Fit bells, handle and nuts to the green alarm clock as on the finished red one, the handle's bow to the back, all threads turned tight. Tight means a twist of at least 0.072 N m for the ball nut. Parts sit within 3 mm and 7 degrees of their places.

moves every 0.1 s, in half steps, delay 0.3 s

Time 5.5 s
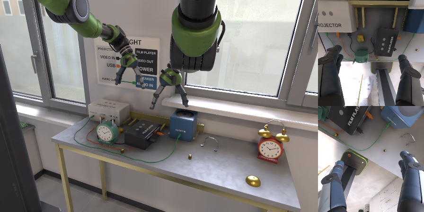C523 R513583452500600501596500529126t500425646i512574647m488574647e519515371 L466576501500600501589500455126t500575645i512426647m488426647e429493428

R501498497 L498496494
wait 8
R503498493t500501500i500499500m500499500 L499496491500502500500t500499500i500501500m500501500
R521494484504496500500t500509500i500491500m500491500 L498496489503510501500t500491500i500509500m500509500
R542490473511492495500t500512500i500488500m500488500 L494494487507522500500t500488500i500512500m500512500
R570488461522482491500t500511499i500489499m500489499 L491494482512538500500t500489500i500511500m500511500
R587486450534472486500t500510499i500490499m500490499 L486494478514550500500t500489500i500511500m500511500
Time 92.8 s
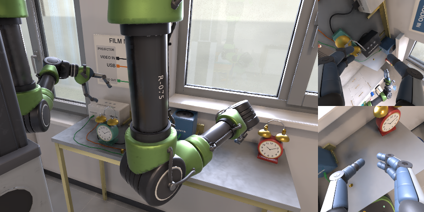C523 R577606429544576548559516421028t500477646i512522647m488522647e498570332 L433584488562577515567438540076t500547645i512454647m488454647e404570390

R561506477522546523500
R554504478517536517500
R546504481513524513500
R533502485507516507500
R521502490504510504500
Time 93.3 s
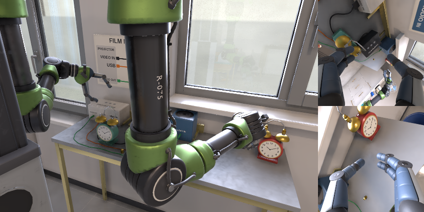C523 R590607425546577545518541411028t500477646i512522647m488522647e498570333 L433584488562577515567438540076t500547645i512454647m488454647e404570390

R511500494
hold
R500498497
hold
hold
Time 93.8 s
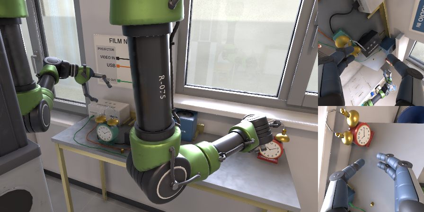C523 R597608422546577544504548412028t500477646i512522647m488522647e500570334 L433584488562577515567438540076t500547645i512454647m488454647e404570390

hold
hold
R497498500
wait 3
R499500499
B498506500
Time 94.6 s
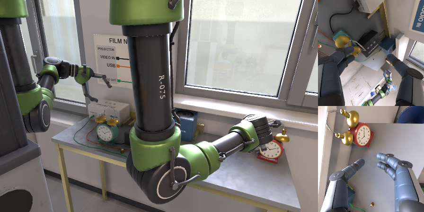C523 R597608422546577544504548412028t500477646i512522647m488522647e500570334 L433584488562577515567438540076t500547645i512454647m488454647e404570390

L499500499 B494517500
B489530500
R490492501 B484541500
B481550500
B478558500
B477562501
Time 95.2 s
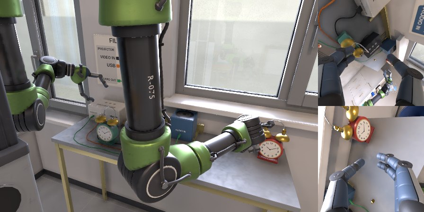C523 R590609424546577544503548412028t500477646i512522647m488522647e494570335 L426584490562577515567438540076t500547645i512454647m488454647e397570392

B476563501
B477561500
B478558500
B481552500
B484543500
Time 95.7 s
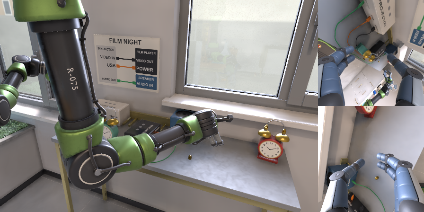C523 R557608431546577544504548412028t500477646i512522647m488522647e464570342 L392584497562577515567438540076t500547645i512454647m488454647e367570398

B488533500
B492521500
hold
hold
hold
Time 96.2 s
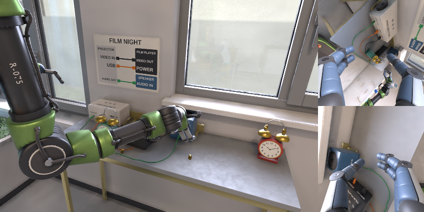C523 R532608437547577544504547412028t500477646i512522647m488522647e438570348 L368584503563576515567437540076t500547645i512454647m488454647e341570404

hold
hold
hold
hold
L499498499
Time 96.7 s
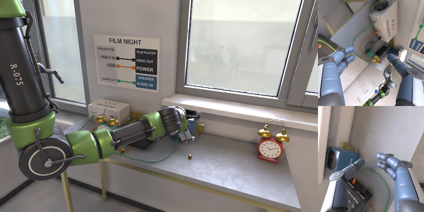C523 R533609436546577544504548412028t500477646i512522647m488522647e436570348 L369584503562577515567438540076t500547645i512454647m488454647e339570405

hold
hold
hold
hold
hold
